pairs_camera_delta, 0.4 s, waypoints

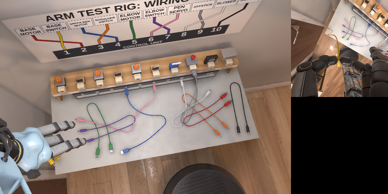R -277 163 672, 4 26 97, 79 -61 13, 5, tips 0 -17 159, 30 98 175, 0 11 159, -30 98 176. Base. Camera 1157, 0 -30 -96

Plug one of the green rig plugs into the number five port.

position x=+0 y=-2 z=-8 grip=-5 thumb thumb_x=+0 thumb_y=+15 thumb_z=-9 index index_x=+0 index_y=+0 index_z=+0 middle middle_x=+0 middle_y=-20 middle_z=-13 ring ring_x=+0 ring_y=+0 ring_z=+0 | base forward=+0 left=+0 turn_left=+0.0
